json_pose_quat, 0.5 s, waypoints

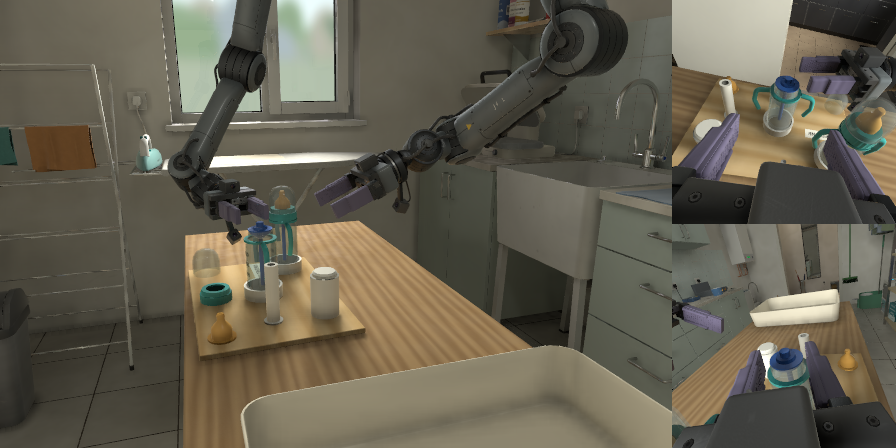R 274 -135 160, 42 91 -3, 91 -42 -1, 45. L 186 -12 176, 70 -58 -42, -64 -77 0, 94. Base. Camera 943 470 375, -82 -51 -26, -52 85 -1
{"right": {"position": [0.274, -0.135, 0.160], "rotation": [0.378, -0.607, -0.382, -0.585], "gripper": 0.045}, "left": {"position": [0.186, -0.012, 0.176], "rotation": [0.184, 0.794, -0.286, 0.504], "gripper": 0.094}, "base": [0.000, 0.000, 0.000]}

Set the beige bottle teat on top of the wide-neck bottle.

{"right": {"position": [0.315, -0.127, 0.183], "rotation": [0.322, -0.712, -0.416, -0.465]}, "left": {"position": [0.186, -0.011, 0.176]}}
